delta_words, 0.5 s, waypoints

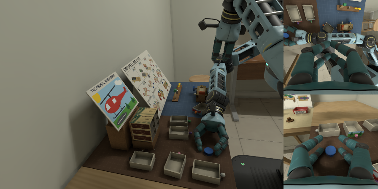R 171 424 430, -45 34 -82, -88 0 48, 36, tips 19 -26 131, 19 27 131, -19 28 131, -19 -28 131. L 262 159 593, -3 91 41, 36 -37 85, 0, tips 18 5 130, 19 -8 130, -19 -7 130, -19 7 130. Base. Camera 450, -6 41 91, 99 14 0

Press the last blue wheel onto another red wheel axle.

R down 1 tipaway 0 close 14t500507499i500492499m500495500r500506500 L right 0t500499499i500504498m500504499r500497499 B500500500
